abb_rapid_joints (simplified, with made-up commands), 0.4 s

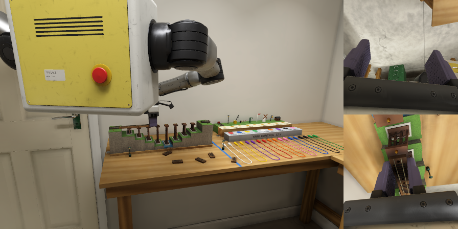R joints 80 15 -104 87 -100 73 -38, 515 -15 142, 0 0 -100, -93 -38 0, 23. L joints 16 125 11 116 133 -98 28, 302 410 602, 0 0 -100, 0 -100 0, 94. Torso joints 652. Base. Camera -502 -285 444, 96 16 -24, 16 -99 0
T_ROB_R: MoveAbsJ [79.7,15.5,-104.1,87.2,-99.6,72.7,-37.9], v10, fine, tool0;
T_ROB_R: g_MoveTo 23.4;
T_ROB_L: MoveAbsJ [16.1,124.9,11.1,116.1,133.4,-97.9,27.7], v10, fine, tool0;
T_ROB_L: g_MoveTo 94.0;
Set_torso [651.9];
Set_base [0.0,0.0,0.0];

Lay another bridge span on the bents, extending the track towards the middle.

T_ROB_R: MoveAbsJ [79.6,15.4,-104.2,87.1,-99.6,72.6,-37.9], v10, fine, tool0;
T_ROB_R: g_MoveTo 38.4;
Set_base [0.0,0.1,0.0];
